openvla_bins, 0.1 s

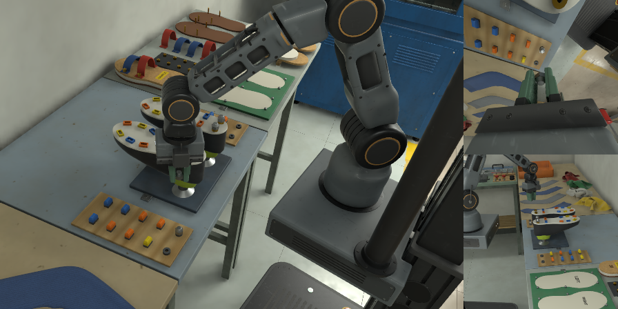R -115 39 917, -9 76 65, 98 -5 20, 17. Base. Camera 830, 10 -75 -65

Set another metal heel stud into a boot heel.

131 119 134 132 99 103 0 128 128 128
